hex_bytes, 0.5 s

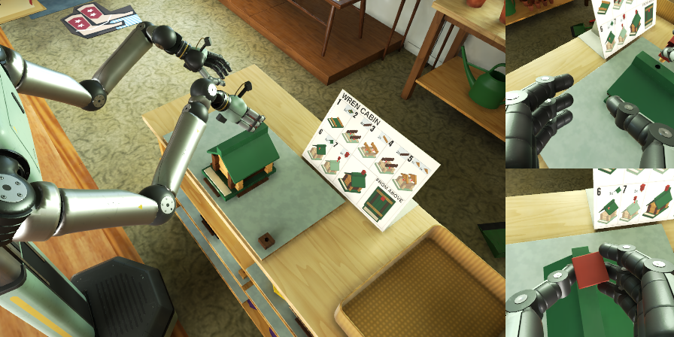R 22 920 914, 63 73 27, 49 -11 -86, 21, tips 0 -20 144, 23 19 147, 0 18 147, -23 15 145. L -89 893 1092, 80 59 -12, -14 -1 -99, 36, tips 0 28 145, 23 -26 147, 0 -26 146, -23 -26 146. Base. Camera 1181, 2 79 61, 100 -2 0

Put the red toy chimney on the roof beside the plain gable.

7967C084C7A1757928F458008008008008008008008008008008008007FE7FC7FF800800800B76800800800800800800800800800800800800800800800
